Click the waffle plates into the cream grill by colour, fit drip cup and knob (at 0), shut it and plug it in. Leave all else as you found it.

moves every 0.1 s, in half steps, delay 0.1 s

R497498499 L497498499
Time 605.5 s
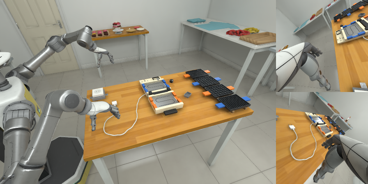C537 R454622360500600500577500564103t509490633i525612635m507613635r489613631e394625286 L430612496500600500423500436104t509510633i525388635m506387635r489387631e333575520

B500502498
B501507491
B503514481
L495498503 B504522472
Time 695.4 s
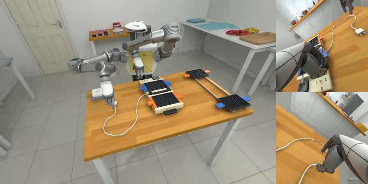C537 R453640409500600499524499403029t513519634i517582635m507547580r489543571e376608486 L493640490500600500454500589023t515469633i525429635m506430635r489453560e549556476

L512500512500460500500t499475491e484476524
L513500513500460500500t499475491e485486514
L514500512502462499500t499475491
L515500510502462499500t499475491
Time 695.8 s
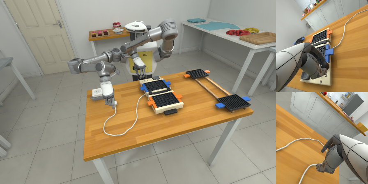C537 R453640409500600499524499403029t513519634i517582635m507547580r489543571e376608486 L496640493499600500430500572023t515469633i525429635m506430635r489453560e546552480

L513502511500462500500t499475491
L514500512500462500500t499475491
L514500512500462500500t499475491
L514500512500462500500t499475491
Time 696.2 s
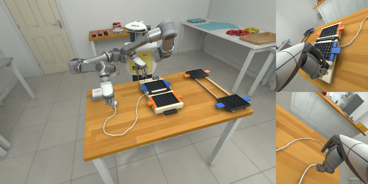C537 R453640409500600499524499403029t513519634i517582635m507547580r489543571e376608486 L498640495500600500413500549023t515469633i525429635m506430635r489453560e544552480

L514502512500462500500t499475491e502502499
L514500512500462500500t499475491e506500499
L514500512502462499500t499475491e510504497
L514500512502462499500t499475491
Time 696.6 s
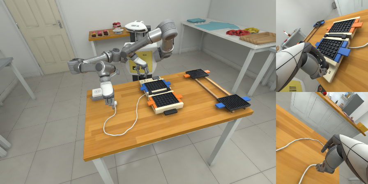C537 R453640409500600499524499403029t513519634i517582635m507547580r489543571e376608486 L501641497500600500403500523023t515469633i525429635m506430635r489453560e545552480

L513502511500462500500t499475491
L513500511500462500500t499475491
L514500512500462500500t499475491
L513500513501464502500t498475491
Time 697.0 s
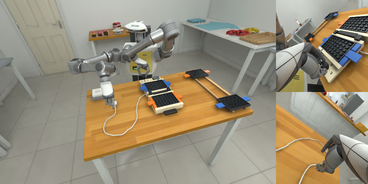C537 R453640409500600499524499403029t513519634i517582635m507547580r489543571e376608486 L504641499500600500400500495023t515469633i525429635m506430635r489453560e547553479

L511500510501470502500t498475491
L509500507500482500500t498475491
L505500504500492500500t498475491
Lt498475491
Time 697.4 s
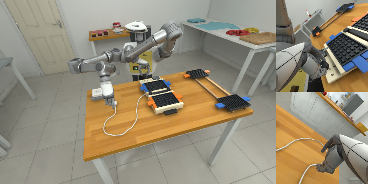C537 R453640409500600499524499403029t513519634i517582635m507547580r489543571e376608486 L506641500500600500403500474023t515469633i525429635m506430635r489453560e551553478

Lt498475491
Lt498475491
L504504502t498475491
L504518502t498475491e492506495
L503528505t498475491
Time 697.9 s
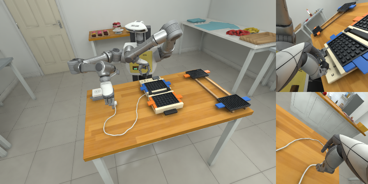C537 R453640409500600499524499403029t513519634i517582635m507547580r489543571e376608486 L506642501500600500404500473023t515469633i525429635m506430635r489453560e551553478

L503532505t498475491
L504526502t498475491
L504512502t498475491
Lt498475491
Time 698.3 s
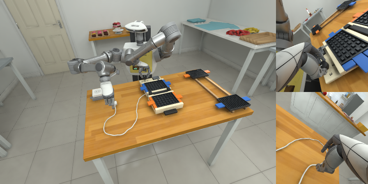C537 R453640409500600499524499403029t513519634i517582635m507547580r489543571e376608486 L506648501500600500404500473023t515469633i525429635m506430635r489453560e549556476

Lt498475491
Lt498475491
L501502502t498475492m500511496
L502508503496500500500t498475492
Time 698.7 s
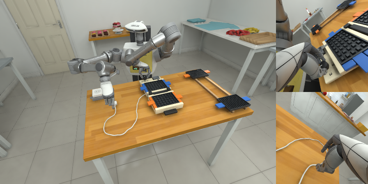C537 R453640409500600499524499403029t513519634i517582635m507547580r489543571e376608486 L506648501500600500404500473023t515469633i525429635m506430635r489453560e549556476

L500512504495500499500t498475491
L500512504t498475491
L501510502t498474491
L503510501t498475491
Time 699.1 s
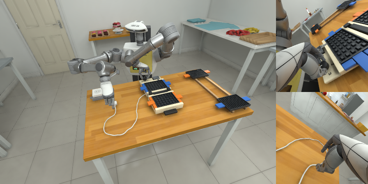C537 R453640409500600499524499403029t513519634i517582635m507547580r489543571e376608486 L506650502500600498404500473023t515470634i525430635m507430635r489453560e546556476

L503508501t497475491
Lt497475491
L502500503t497475491
Lt497475491
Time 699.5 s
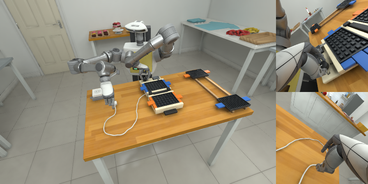C537 R453640409500600499524499403029t513519634i517582635m507547580r489543571e376608486 L506652501500600498404500473023t515469633i525430635m507430635r489453560e546557476

Lt497475491
L501500502t497475491
L501504502t497475491
L501506502t497475491
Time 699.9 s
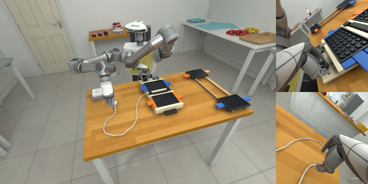C537 R453640409500600499524499403029t513519634i517582635m507547580r489543571e376608486 L506653502500600498404500473023t515469633i525430635m507430635r489453560e546558475

L501506502t497475491
L501504502t498486496i499508498m500506498
Lt500499500i500501500m500501500
Lt500501500i500499500m500499500
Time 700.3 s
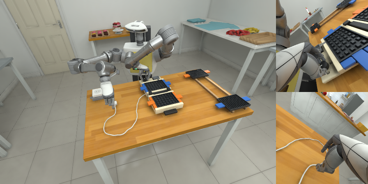C537 R453640409500600499524499403029t513519634i517582635m507547580r489543571e376608486 L506654502500600498404500473024t515470633i526429635m507430635r489453560e545558475

hold
Lt500500499i500499500m500499500
Lt500501500
Lt499504500i499496500m500496500
Lt499505500i499494499m500493499r500502505
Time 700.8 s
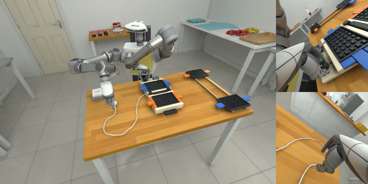C537 R453640409500600499524499403029t513519634i517582635m507547580r489543571e376608486 L506654502500600498404500473028t515472633i526427636m507428635r489453560e545558475

Li500495500m500494500
Lt500502500i500498500m500497500r500501506
L504494502r500501506
L504482502t500500501i500501500m500501500r500501505
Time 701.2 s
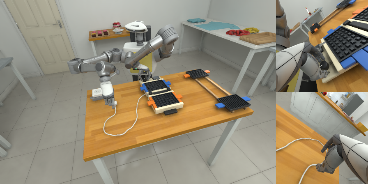C537 R453640409500600499524499403029t513519634i517582635m507547580r489543571e376608486 L506654502500600498404500473039t514476633i525422635m507422635r489455565e545558475

L504474502r500501504
L508476502
L517484506
L530492508
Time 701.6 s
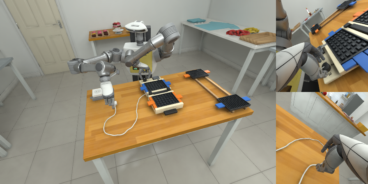C537 R453640409500600499524499403029t513519634i517582635m507547580r489543571e376608486 L506650502500600498404500473038t514477634i525422635m507422635r489456571e547556476

L535500507e525494504
L526506505
L512508505
L504512502
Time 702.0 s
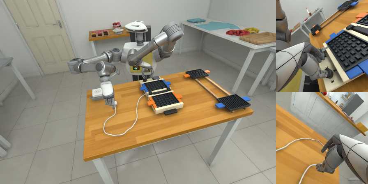C537 R453640409500600499524499403029t513519634i517582635m507547580r489543571e376608486 L512650503500600498404499474038t514476634i525422635m507422635r489456571e552555477

L503516501
L504520502
L504526502
L503530501
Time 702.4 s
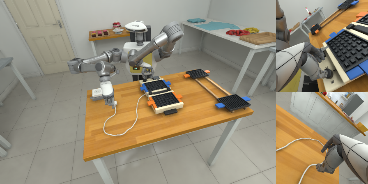C537 R453640409500600499524499403029t513519634i517582635m507547580r489543571e376608486 L512651503499600497404498473038t514477634i525422635m507422635r489456571e552555476

L503532501
hold
L505530501503502493500
hold
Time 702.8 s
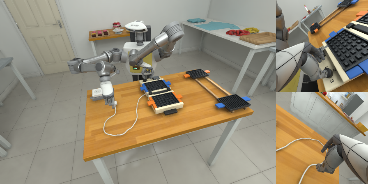C537 R453640409500600499524499403029t513519634i517582635m507547580r489543571e376608486 L512651503497600496404496473036t514475633i525422635m507422635r489456571e553555476

Lt500501502
L503530501t500501502
hold
Lt499502503
L503534501
L503536501
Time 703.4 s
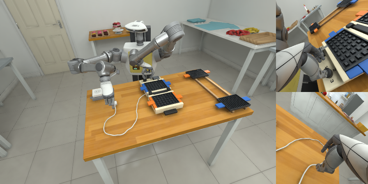C537 R453640409500600499524499403029t513519634i517582635m507547580r489543571e376608486 L512651503496600496404495474037t514475633i525422635m507422635r489456571e554555476

Lt499503502
L502500499500500500500t499504502
hold
Lt500503500
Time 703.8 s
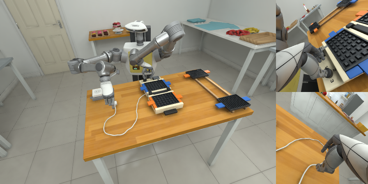C537 R453640409500600499524499403029t513519634i517582635m507547580r489543571e376608486 L512651503494600495404492474037t514476635i525422635m507422635r489456571e555555477

Lt500499499
Lt500499498
Lt500498498
L502488503
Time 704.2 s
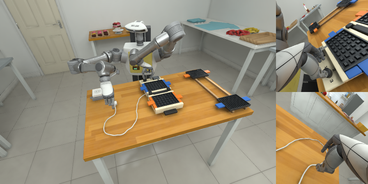C537 R453640409500600499524499403029t513519634i517582635m507547580r489543571e376608486 L512651502495600495404494474039t514478635i525422635m507422635r489456571e554555477

L502464503
L501442502
L501434502
L501446502t500500501e522476522
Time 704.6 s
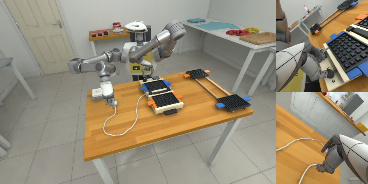C537 R453640409500600499524499403029t513519634i517582635m507547580r489543571e376608486 L512644502496600495404494474037t514476634i525422635m507422635r489456571e557552479

L501472502
R501500502
hold
hold
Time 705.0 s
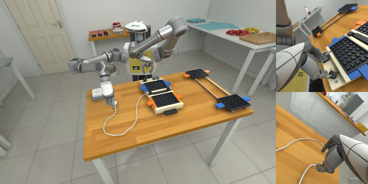C537 R453640409500600499524499403029t513519634i517582635m507547580r489543571e376608486 L512637503496600495404495474038t514476634i525422635m507422635r489456571e560549482

hold
hold
R501494502 L501496502
R503486501e503488498 L501486502e501490497
R503474501e502476496 L501474502e500476496
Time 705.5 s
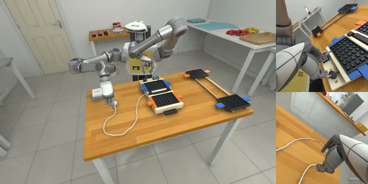C537 R453639409500600499524499403029t513519634i517582635m507547580r489543571e376608486 L512637502496600495404495474038t514476635i525422635m507422635r489456571e560548482

R502462503e501466497 L504466502e500466496
R502456503e502462499 L504458502e502462496
R501448502e503456498 L501448502e504458500
R503446501e503454498 L501446502e505456501
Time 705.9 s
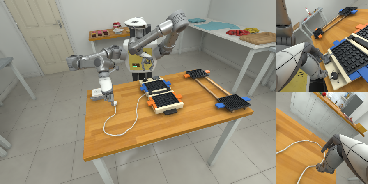C537 R453631409500600499524499403029t513519634i517582635m507547580r489543571e376601486 L512629502496600495404495474037t514476635i525422635m507422635r489456571e560541482

R502450503e503458498 L502454503e502458499
R502456503e502460496 L502458503e501460497
R501458502e502460496 L501458502e501462497
R503458501e503462498 L503460501e502464496
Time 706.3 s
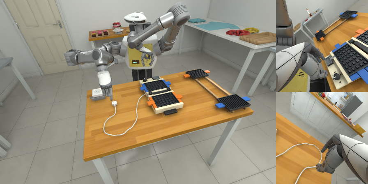C537 R453621409500600499524499403029t513519634i517582635m507547580r489543571e376591486 L512619503496600495404495474037t514476635i525422635m507422635r489456571e560532483

R504456502e502462496 L504458502e502462496
R502458503e501462497 L504458502e500460496
R501454502e502456499 L502454503e501458497
R501454502e503458498 L501456502e501460497
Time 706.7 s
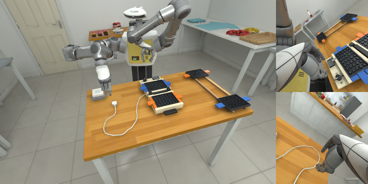C537 R453613409500600499524499403029t513519634i517582635m507547580r489543571e376583486 L512611502496600495404495474037t514476635i525422635m507422635r489456571e560523483

R502454503e503460498 L501456502e502460499
R504458502e502462496 L501460502e501462497
R503460501e502462496 L502462503e500464496
R501460502e502464496 L504460502e501464495
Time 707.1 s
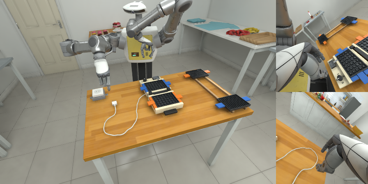C537 R453603409500600499524499403029t513519634i517582635m507547580r489543571e376573486 L512601502496600495404495474037t514476635i525422635m507422635r489456571e560514483

R502456503e502460499 L504456502e502460496
R502454503e503458498 L501456502e501458497
R502452503e503458498 L502454503e501458497
R501454502e502458496 L502456503e501460497
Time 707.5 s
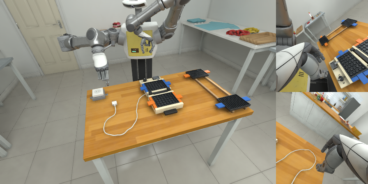C537 R453594409500600499524499403029t513519634i517582635m507547580r489543571e376565486 L512592502496600495404495474037t514476635i525422635m507422635r489456571e560505483

R503456501e502460496 L504456502e502460496
R504460502e502462496 L503462501e500462496
R504468502e501466497 L501470502e496466493
R502480503e501478497 L502480503e496478493
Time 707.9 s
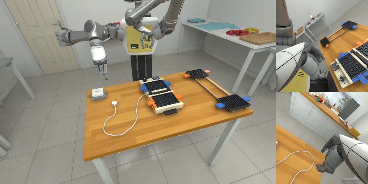C537 R453586409500600499524499403029t513519634i517582635m507547580r489543571e376556486 L512584502496600495404495474037t514476635i525422635m507422635r489456571e560496483

R501490502
hold
hold
hold
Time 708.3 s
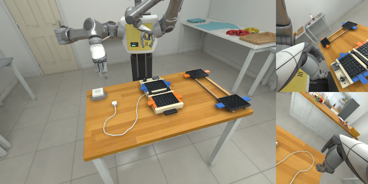C537 R453585409500600499524499403029t513519634i517582635m507547580r489543571e376553486 L512582502496600495404495474037t514476635i525422635m507422635r489456571e560493482

hold
L509510483t500501500i500499500m500499500
R502496503 L518524459503500501500t499504500i500496500m500496500
L527538435504498500500t499507499i500492500m500492500
L534548420504498500500t498510499i500490500m500490500e534546468
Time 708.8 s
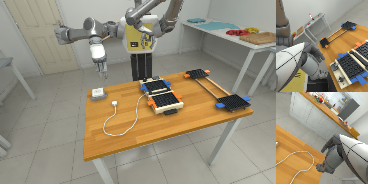C537 R453584409500600499524499403029t513519634i517582635m507547580r489543571e376553486 L513584499496600496404495474040t514477635i525421635m507421635r489456571e562495480

L535554414504498500500t498511500i500489500m500489500e534548468
L535554414t498512500i500489500m500489500e531550470
L533552415502500499500t498511500i500489500m500489500e528550472
L535552414503500498500t498511500i500489500m500489500e524550474
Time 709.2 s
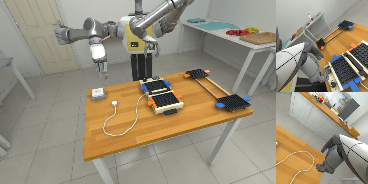C537 R453584409500600499524499403029t513519634i517582635m507547580r489543571e376552486 L519594483496600500404496472061t512488634i525410636m507410635r489456571e569505473

L535554414503498498500t498511500i500489500m500489500e521548476
L535554414503498501500t498511500i500489500m500488500e516548476
L534554412503500501500t498510499i500490499m500489500
L534552412502500499500
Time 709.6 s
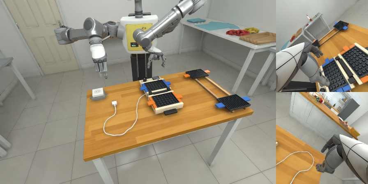C537 R453584409500600499524499403029t513519634i517582635m507547580r489543571e376552486 L527607462497600504404498471094t510504634i526394636m507394635r489456571e574515468

L535554414502500499500
L533554415502498499500
L532554413502498499500
L534552412503500501500
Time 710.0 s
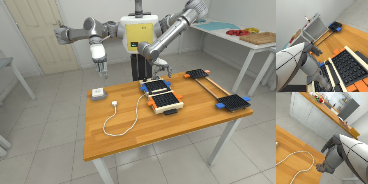C537 R453584409500600499524499403029t513519634i517582635m507547580r489543571e375552486 L533619444497600508405500470104t509510633i526388635m507387635r489456571e576526464

L532552413503500501500
L534554412502500499500e474558480
L532554413502498499500e465560481
L532550416502498499500e466568483
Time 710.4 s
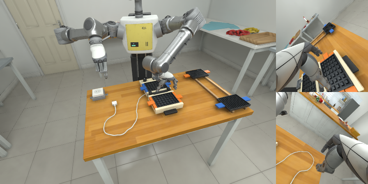C537 R453584409500600499524499403029t513519634i517582635m507547580r489543571e375552486 L540630425497599512405501469104t509510633i526388635m507387635r489456571e573538459

L526542431500500500500e467564484
L520532448500500500500
L510516471
hold
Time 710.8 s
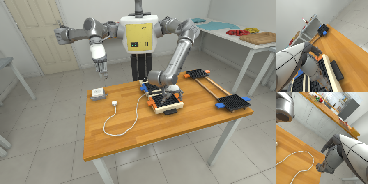C537 R453584409500600499524499403029t513519634i517582635m507547580r489543571e375552486 L546640410498599515405503468104t509510633i526388635m507387635r489456571e567550456

hold
hold
hold
hold
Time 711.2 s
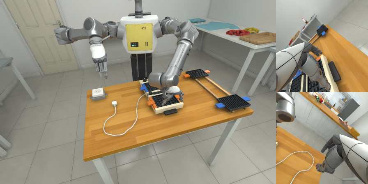C537 R453584409500600499524499403029t513519634i517582635m507547580r489543571e375552486 L546640409498599514405502468104t509510633i526388635m507387635r489456571e566551456

Lm500501500
Li497500500m499516499
Li494500500m498544486
Li492500500m499559461
Li494500500m501547449
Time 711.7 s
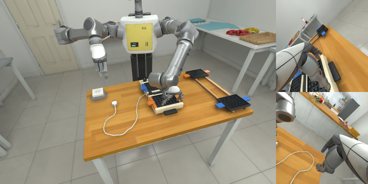C537 R453584409500600499524499403029t513519634i517582635m507547580r489543571e375552486 L546640409498599514405502468091t509510633i521387635m505418629r489456571e566551456

Lm502522460
hold
Li499500500m500501494
hold
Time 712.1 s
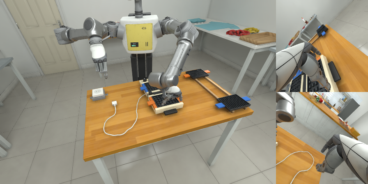C537 R453584409500600499524499403029t513519634i517582635m507547580r489543571e375552486 L546640408498599514405502468074t509510633i517388634m507452582r489456571e566551456

hold
hold
L502518503
L502538503
L502556503
